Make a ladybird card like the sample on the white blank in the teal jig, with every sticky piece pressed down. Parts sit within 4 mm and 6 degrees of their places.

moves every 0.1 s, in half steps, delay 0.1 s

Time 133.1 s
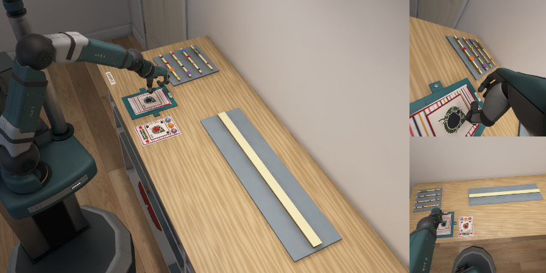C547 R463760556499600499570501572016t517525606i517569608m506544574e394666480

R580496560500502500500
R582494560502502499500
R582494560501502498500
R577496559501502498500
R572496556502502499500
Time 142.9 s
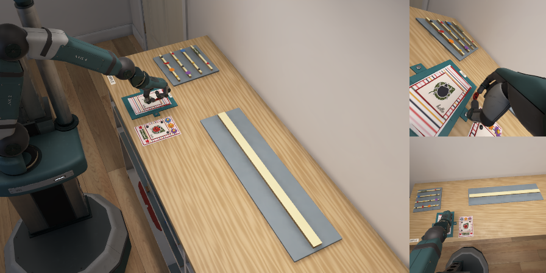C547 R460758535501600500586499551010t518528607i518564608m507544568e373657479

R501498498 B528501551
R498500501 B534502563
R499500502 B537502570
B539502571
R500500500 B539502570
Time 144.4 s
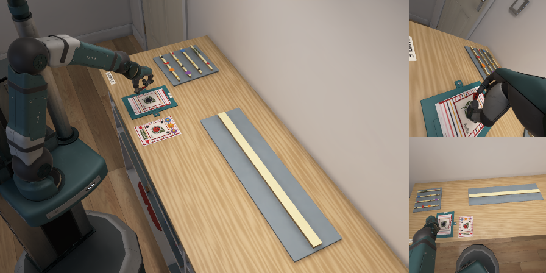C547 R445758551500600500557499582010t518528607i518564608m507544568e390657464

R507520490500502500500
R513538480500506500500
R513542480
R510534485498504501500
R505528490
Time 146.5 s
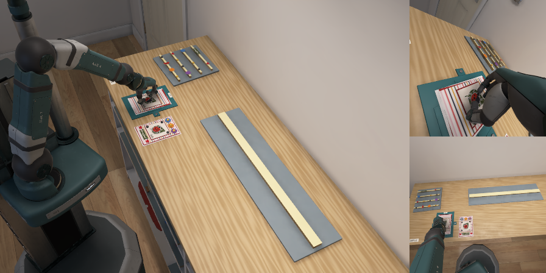C547 R448768546500600500560500580014t518526607i518567608m507544574e393659466

Rt500502499i500498499
Rt500503499i500497499m500500497
R497500497t500502499i500499499m499500500
R496500495t500502499i500498499m500500499
R496500495t500503500i500496500m500500502
R496500495t500503501m500500501
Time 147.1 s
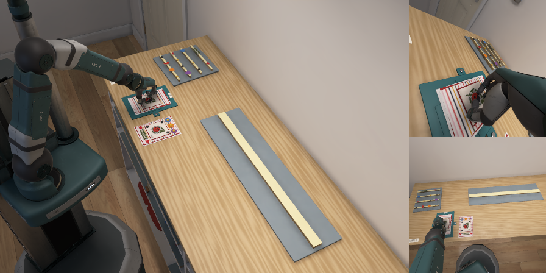C547 R448768546500600500560500580009t518530606i518564607m506544573e393658466

R496500495t500503501i500496501
R496500495t500503500i501496500
R497504497t500503500i501496500
R500508500t500503500i500497500
R500510500t500499500i500499500
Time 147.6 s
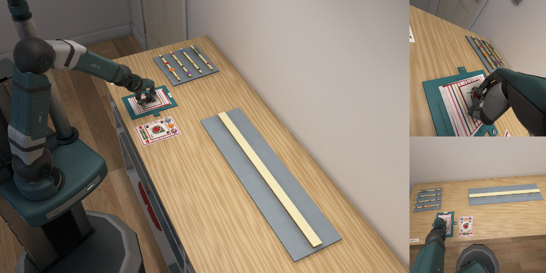C547 R447769545500600500560500580001t518534607i519558608m506543574e393658466

R500510500t500500499i500498499m500500498
Rt500500499m500500497
Rt500501499
R497506497i500500501m500500499
R496506493i499502501m500500502
Rt500500501i499503502
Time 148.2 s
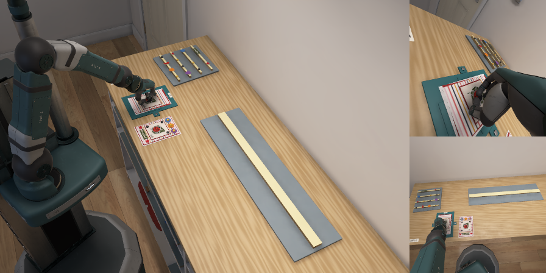C547 R447769545500600501560499580000t518535606i519556606m506544571e393658466

Ri499503502m500500502
Ri499503502m500500501
Rm500500501
R499504498t500498500i499505502
R499498498i499506503
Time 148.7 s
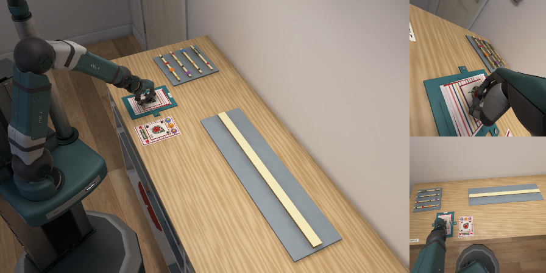C547 R447769544500600501560499580002t518534607i518558607m506543574e393658466

R502486499496500501500i499506503
R510462512i499505502
R520444527t500494500i499506499
R540456553500500500500t500492501
R557480575
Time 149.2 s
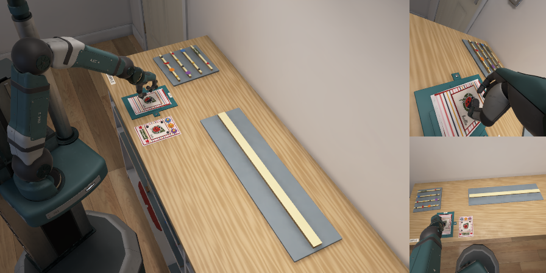C547 R451760550500600499560501580012t517528607i517568608m506543574e393659466

R564492585t500497500
R561494582
R553494568
R543496554
R523496531
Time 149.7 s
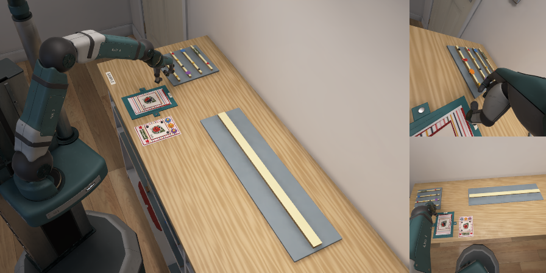C547 R466758570499600499560502580016t518525607i517569608m506543574e404668481

R507498510
hold
hold
hold
B495500493
B487500480
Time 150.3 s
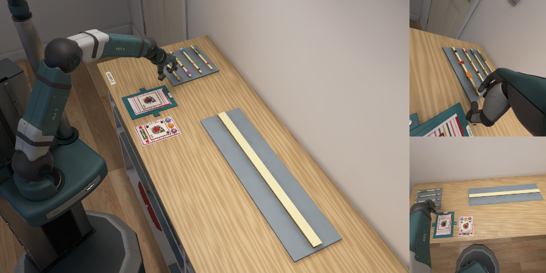C547 R467758571500600499560501580016t518525607i517569608m506543574e404669482

B479501463
R499500498 B471501448
B464502438
R500500500 B459503431
B456503426
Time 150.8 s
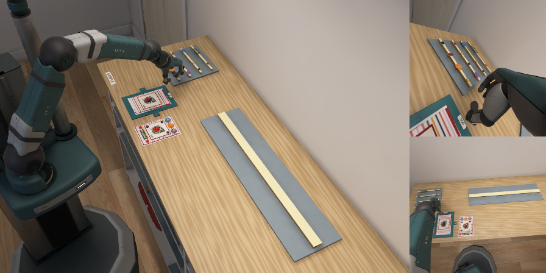C547 R476758562500600499572501569016t518525607i517569608m506543574e398669485

B455503425
R500500500 B456503427
B460503432
B464503439
B471502451
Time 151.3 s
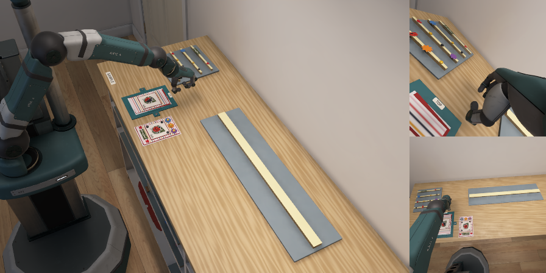C547 R486758546499600499588501548016t518525607i517569608m506543574e391669491

R500500500 B478501466
R500500500 B487501480
B493501492
R498500501 B489501503
B476501511
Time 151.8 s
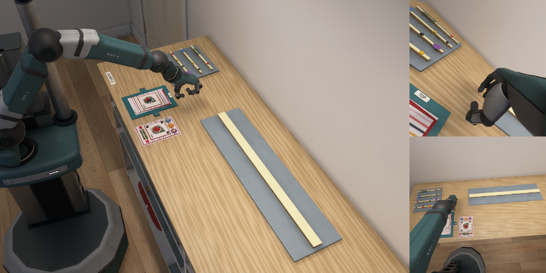C547 R489758540499600500592501539016t518525607i517569608m506543574e389669495

B461500517
B450500523
B443499524
R500498500 B441499525
B443499524
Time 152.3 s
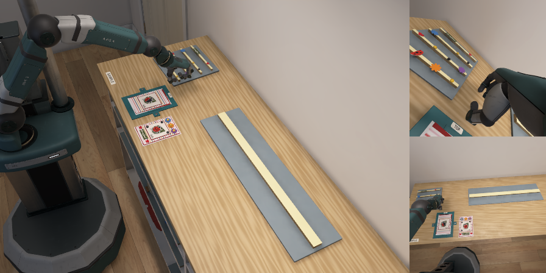C547 R477758573499600500589501545016t518525607i517569608m506543574e379669524

B451499520
B463500516
B477500510
R501500496
hold
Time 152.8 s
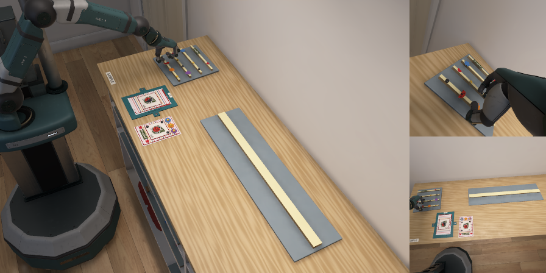C547 R465758600499600499586501550016t518525607i517569608m506543574e372669542

hold
hold
hold
hold
hold
